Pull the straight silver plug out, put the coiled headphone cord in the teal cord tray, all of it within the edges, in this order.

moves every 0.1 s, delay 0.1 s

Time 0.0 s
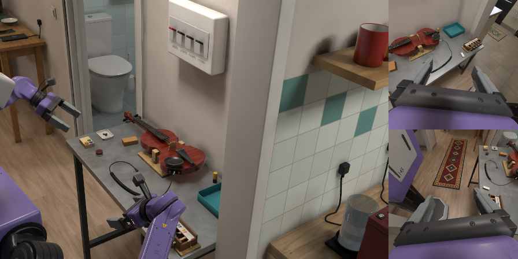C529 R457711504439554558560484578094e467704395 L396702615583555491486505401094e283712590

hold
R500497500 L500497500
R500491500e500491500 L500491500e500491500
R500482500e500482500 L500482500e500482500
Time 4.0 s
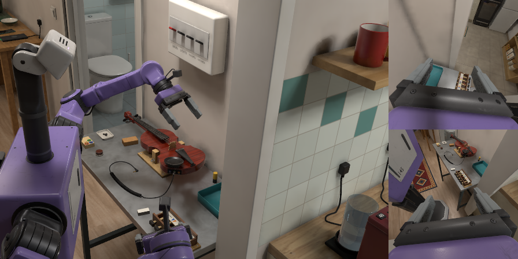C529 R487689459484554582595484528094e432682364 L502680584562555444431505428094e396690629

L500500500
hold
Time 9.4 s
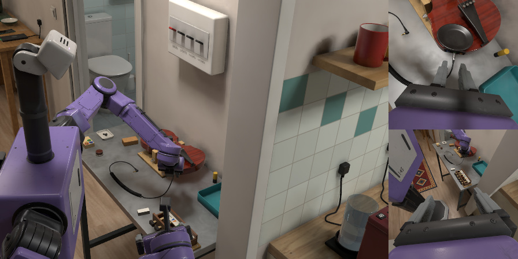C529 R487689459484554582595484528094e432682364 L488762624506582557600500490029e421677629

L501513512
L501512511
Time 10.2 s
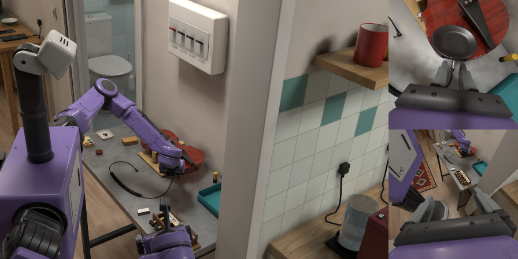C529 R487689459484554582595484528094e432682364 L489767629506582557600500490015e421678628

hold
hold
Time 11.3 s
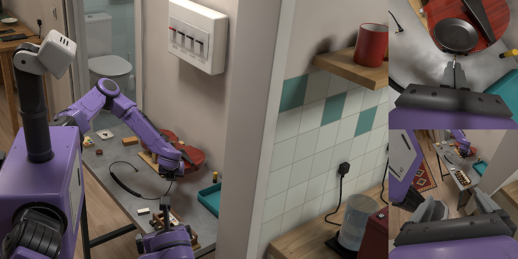C529 R487689459484554582595484528094e432682364 L488767624506582557600500490007e423677628

hold
L499501498
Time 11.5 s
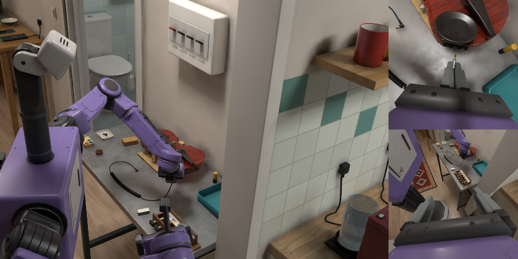C529 R487689459484554582595484528094e432682364 L488767621506582557600500490007e425677627

hold
hold
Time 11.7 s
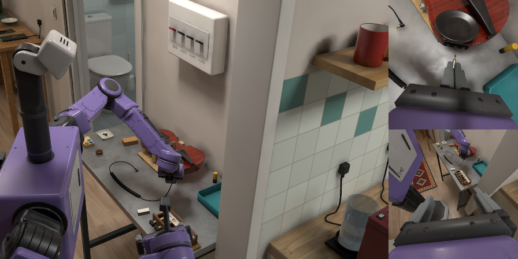C529 R487689459484554582595484528094e432682364 L488767621505582557600500490007e425677627

L500500499
L500496499500503501500
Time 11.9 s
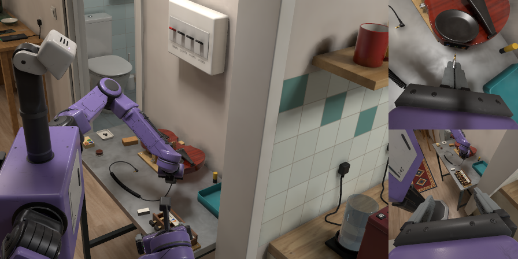C529 R487689459484554582595484528094e432682364 L488767621505582557600500490007e425677627

L500489499500509502500
L500474499501515504500
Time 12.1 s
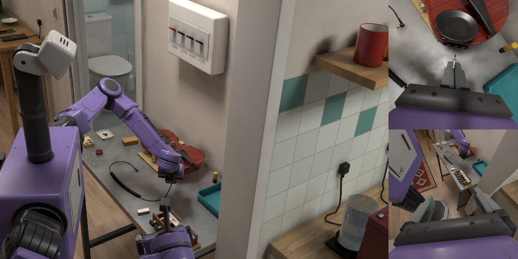C529 R487689459484554582595484528094e432682364 L488766621506582557599501489007e425677627

L499457499501520506500
L498442497502523507500
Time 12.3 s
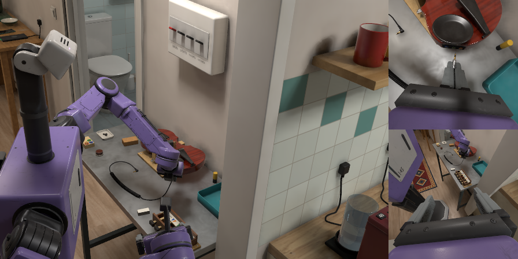C529 R487689459484554582595484528094e432682364 L488763621509582556598503480007e422677628

L497433496502524507500
L497429496503524507500
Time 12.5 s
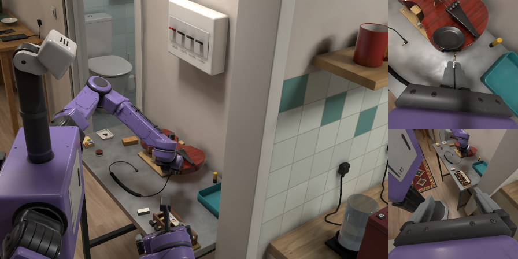C529 R487689459484554582595484528094e432682364 L488750620514582555593507465007e412678630

L497428496503524507500
L498427497503524507500
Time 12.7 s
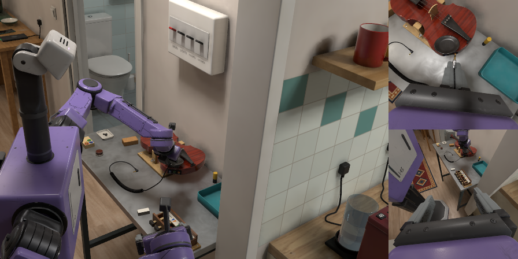C529 R487689459484554582595484528094e432682364 L487739620519582554587511453007e405681631

L498427497503525507500
L499427498504525507500
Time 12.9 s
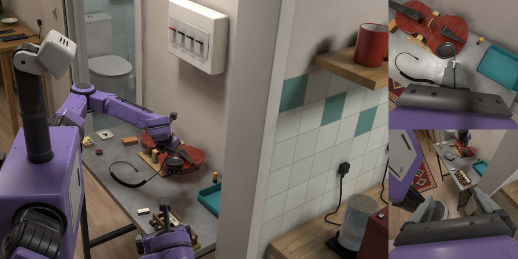C529 R487689459484554582595484528094e432682364 L487730619522582553582514444007e402683630

L499427498505525506500
L500426498506524506500
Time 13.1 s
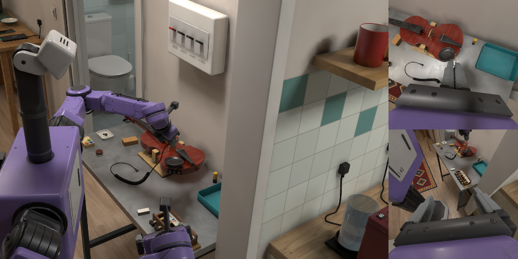C529 R487689459484554582595484528094e432682364 L487719619527582551573518434007e400685630

L501426499507524505500
L502426499508524504500
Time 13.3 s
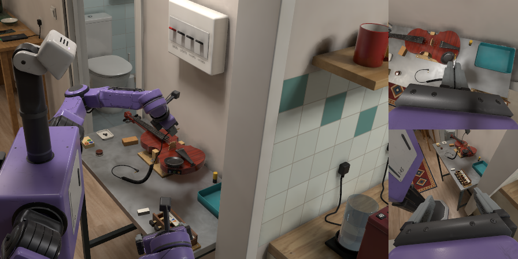C529 R487689459484554582595484528094e432682364 L487704618532581549560523423007e400684630

L502426499509524503500
L503426499510524502500
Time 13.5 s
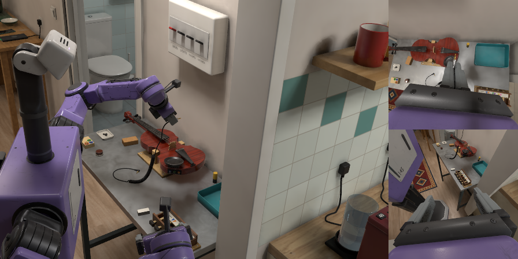C529 R487689459484554582595484528094e432682364 L488692618537579548549528417007e400682630

L503425499510524501500
L503426500510524501500
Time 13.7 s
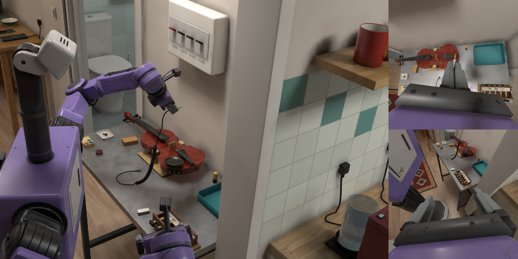C529 R487689459484554582595484528094e432682364 L488681618543577547537533413007e402678630

L502426500511524501500
L503426499511524500500
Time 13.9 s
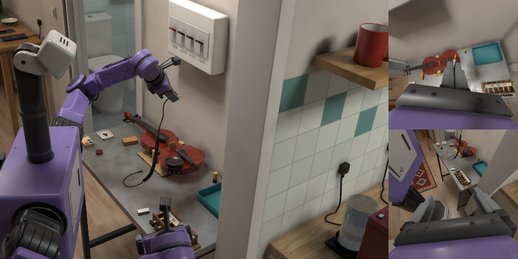C529 R487689459484554582595484528094e432682364 L488669618548575545525538411007e403674630

L503425498511524500500e510472496
L507426497511523500500e514469494
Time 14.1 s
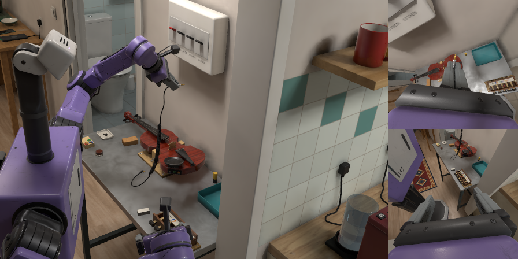C529 R487689459484554582595484528094e432682364 L489657618554572543513543411007e404669629

L512428494511523500500e518467492
L521432490510523500500
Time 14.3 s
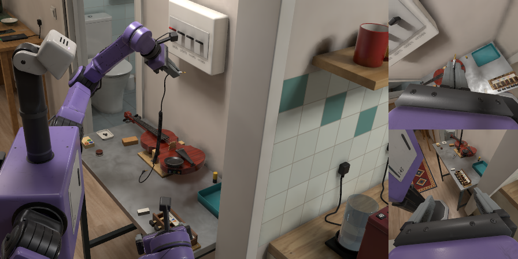C529 R487689459484554582595484528094e432682364 L490648618558571541504547412007e405667629

L529437486510523501500
L538445483510523501500
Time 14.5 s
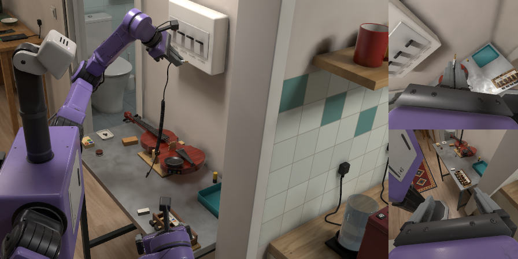C529 R487689459484554582595484528094e432682364 L494635616563569536490553416007e410658626

L546453479509523502500
L553463477509523502500
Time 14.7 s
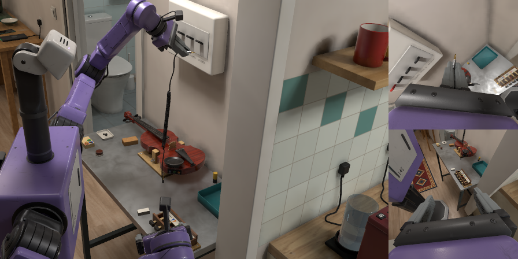C529 R487689459484554582595484528094e432682364 L499628613566568533482556419007e412654625

L557472475509523502500
L559481475509523501500
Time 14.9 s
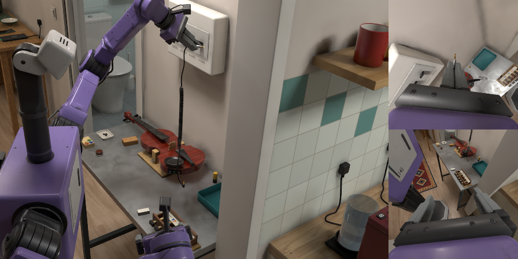C529 R487689459484554582595484528094e432682364 L509621609569568526468560427007e420646619

L559490474509523501500
L558495474509523501500
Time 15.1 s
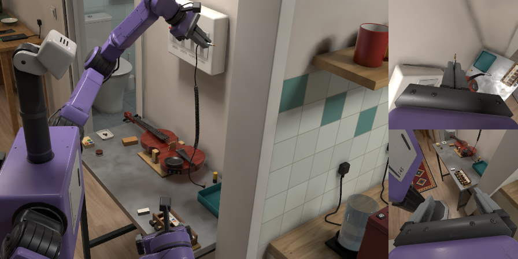C529 R487689459484554582595484528094e432682364 L516619606570568522461562432007e423644617

L558499474509523501500
L556500475509523500500
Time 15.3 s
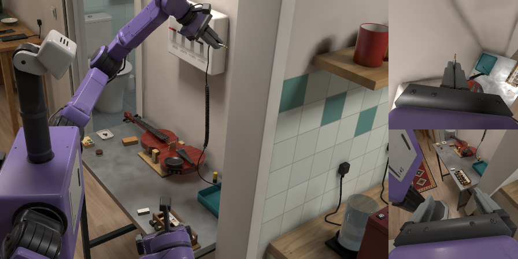C529 R487689459484554582595484528094e432682364 L528618600572568514450566444006e432641611

L554501476509523500500
L548501479509522500500
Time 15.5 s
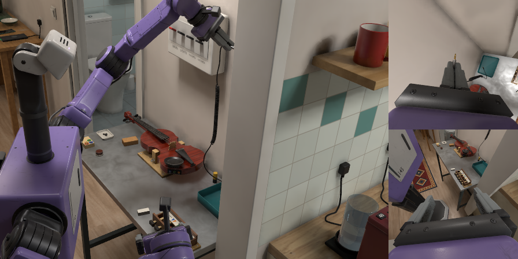C529 R487689459484554582595484528094e432682364 L536618597573567508443568454006e438639607

L540501482508520500500
L530501487506516499500
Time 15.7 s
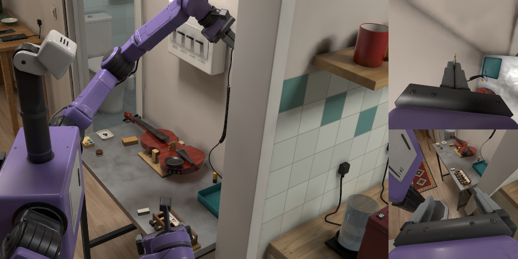C529 R487689459484554582595484528094e432682364 L542618594574568504439569462006e440639605

L520501491505512499500
L512501495503507499500
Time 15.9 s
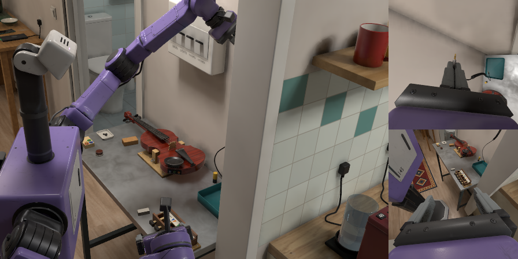C529 R488689459484554582595484528094e432682364 L547618592574567499436570470007e444638601

L506500498
hold
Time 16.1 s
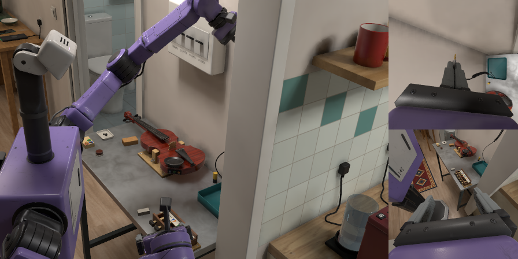C529 R487689459484554582595484528094e432682364 L549619591574567498435571474007e447638599

hold
hold
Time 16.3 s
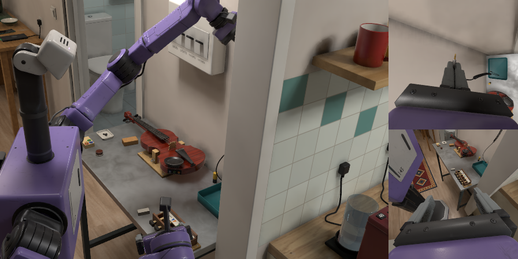C529 R487689459484554582595484528094e432682364 L549618591574567498435571474007e447638598

hold
hold
